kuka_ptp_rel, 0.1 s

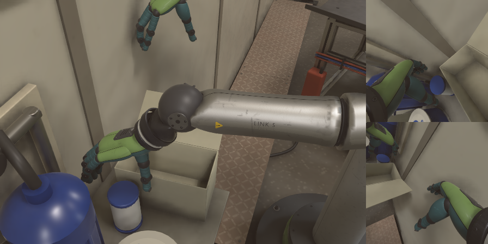R joints 22 36 -23 113 25 -84 32, 537 -245 913, 0 0 -100, 100 0 0, 96, tips 15 -12 123, 21 106 124, 4 106 125, -13 107 122, -28 104 102. L joints 47 2 -41 50 25 -46 -8, 714 21 792, 15 11 -98, -81 58 -7, 90, tips 15 6 125, 21 -99 125, 4 -99 125, -12 -100 122, -28 -99 105. Camera 734 461 1322, -23 -70 -67, -95 31 0

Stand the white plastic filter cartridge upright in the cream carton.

L: PTP_REL {A1 -0.06, A2 -0.52, A3 -0.03, A4 -2.27, A5 0.26, A6 1.91, A7 -0.79}
L: GRIP(84.2)
L: SET_thumb({thumb_x -0.1, thumb_y -4.7, thumb_z 0.0})
L: SET_index({index_x 0.0, index_y 5.3, index_z 0.5})
L: SET_middle({middle_x 0.0, middle_y 6.2, middle_z 0.0})
L: SET_ring({ring_x 0.1, ring_y 6.4, ring_z 0.0})
L: SET_little({little_x 1.0, little_y 9.0, little_z 4.0})
